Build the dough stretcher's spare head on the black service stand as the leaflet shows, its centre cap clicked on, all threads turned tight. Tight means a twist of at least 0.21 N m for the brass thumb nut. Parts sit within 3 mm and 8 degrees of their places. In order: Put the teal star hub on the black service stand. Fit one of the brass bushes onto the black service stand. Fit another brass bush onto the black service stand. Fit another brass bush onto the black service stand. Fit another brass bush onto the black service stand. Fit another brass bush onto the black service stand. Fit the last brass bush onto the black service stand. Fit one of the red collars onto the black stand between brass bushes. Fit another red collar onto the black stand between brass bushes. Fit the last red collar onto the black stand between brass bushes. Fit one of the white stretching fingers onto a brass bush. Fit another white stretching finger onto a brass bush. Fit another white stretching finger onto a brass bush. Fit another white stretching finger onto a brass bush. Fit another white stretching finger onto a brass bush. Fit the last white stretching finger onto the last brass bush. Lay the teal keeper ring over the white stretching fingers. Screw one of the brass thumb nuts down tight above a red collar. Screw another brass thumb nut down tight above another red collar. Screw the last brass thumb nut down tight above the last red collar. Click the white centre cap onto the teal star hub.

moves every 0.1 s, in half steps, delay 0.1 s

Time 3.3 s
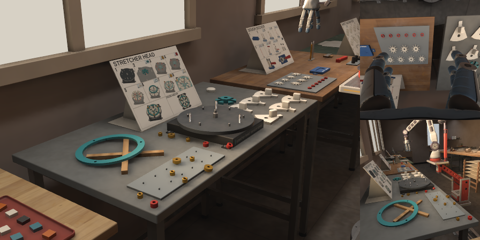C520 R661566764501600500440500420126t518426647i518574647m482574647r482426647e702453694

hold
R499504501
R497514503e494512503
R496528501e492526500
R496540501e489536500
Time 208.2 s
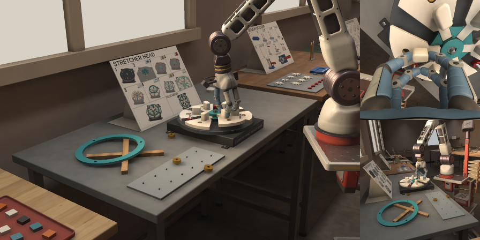C520 R545619606516599506460501592027t518479647i518522647m482506642r482494642e606493598

R500508500t500516494i500477491r500505497
R500508500
R500510500
R500510500t500517494i500476491r500506497
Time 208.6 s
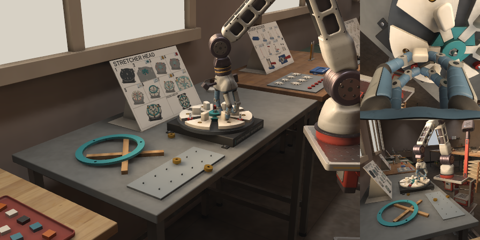C520 R545621606516599506460501592028t518479647i518522647m482506642r482494642e604494598

hold
R500502500i500475491m500493497r500507497
R500500500
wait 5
Rt500509497i500487496m500496498r500504498
Rt500499500i500499500m500499500r500501500
Ri500501500m500501500r500499500
hold
Rt500500499i500501500m500501500r500499500
Rt500499500m500501500r500499500
Rt500495500i500504500m500505501r500495501
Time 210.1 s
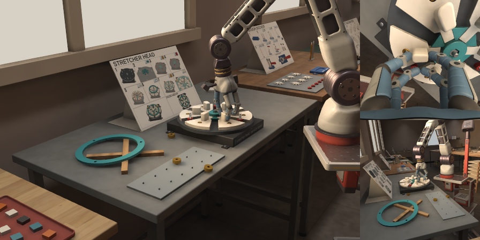C520 R545621606516599506460501592032t518477647i518525647m482508642r482492642e604494598

Rt500493500i500506500m500515503r500486503
Rt500496499i500504499m500516503r500484503
Rt500500499i500501499m500513502r500487502
Ri500499500r500492502
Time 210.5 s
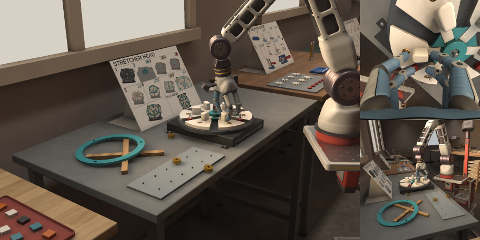C520 R545621606516599506460501592042t518471646i518529647m482523645r482477645e604494598

Rt500501500i500498500m500504501
R499492499
R497474500r500499500
R479464493500494500500
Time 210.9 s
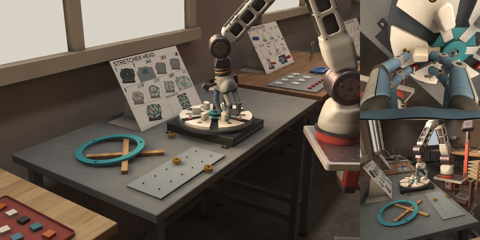C520 R544619606516599506460501592039t518472646i518527647m482527646r482473647e605493598

R448464481500486500500
R420476472499474501500i500499500m500499500r500501500
R404490468494462503500t500504500i500493499m500494499r500507499
R394504464493452504500t500501500i500498500m500499500r500501500
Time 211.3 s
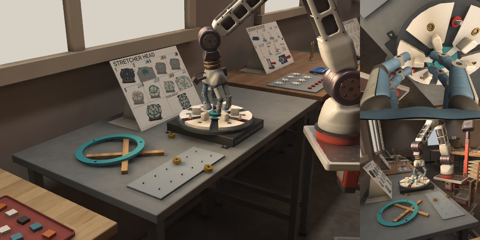C520 R531613602514599507447502585038t518473646i518527647m482526646r482474646e602495596

R391510464493446504500t500502499i500496499m500497499r500503499
R394512464493444504500t500499500i500502500m500502500r500498500
R396514465493442504500t500500501m500502501
R396514465491442503500m500502501r500498501
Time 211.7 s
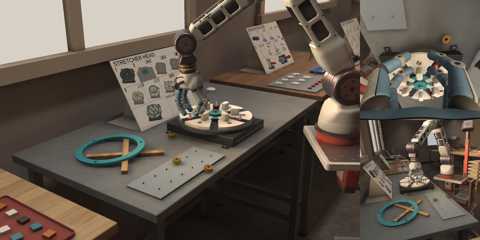C520 R505616592509599506414505551035t518474646i518524646m482525646r482476646e582506592

R396512465490442501500
R396512465490442501500
R394514464492442500500
R399516465493448499500
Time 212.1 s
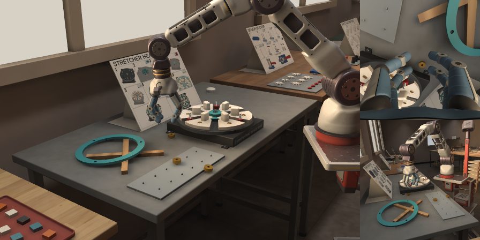C520 R482619584508600503401508509035t518474647i518525646m482526647r482474647e566521589

R406518469494456500500
R422524475494466500500
R441530480496474501500
R462532487497484500500
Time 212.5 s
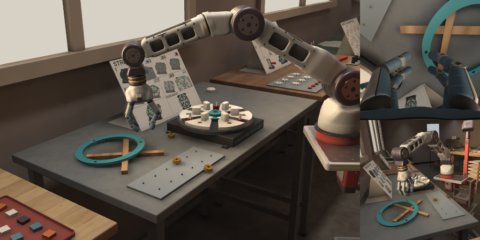C520 R465624578509600501402509482035t518474647i518525646m482526647r482474647e552540586

R483530494499492501500
R496522499499496501500
hold
hold
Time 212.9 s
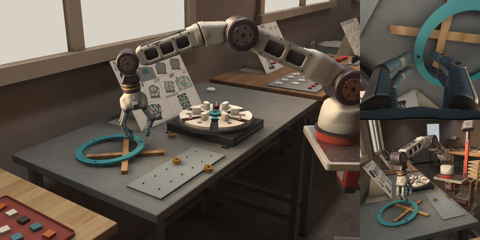C520 R463629577509600500403509477035t518474647i518525646m482526647r482474647e550545586

hold
hold
R503514500503500500500
R506526497
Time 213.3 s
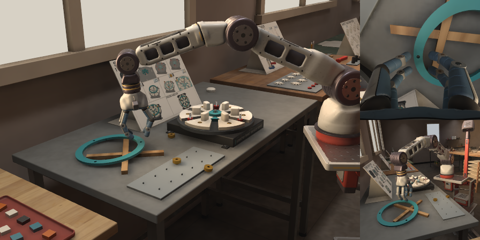C520 R463629577509600501403509478035t518474647i518525646m482526647r482474647e550545586

R507532496501502499500
R506528500501502499500
R503526500
R503518500
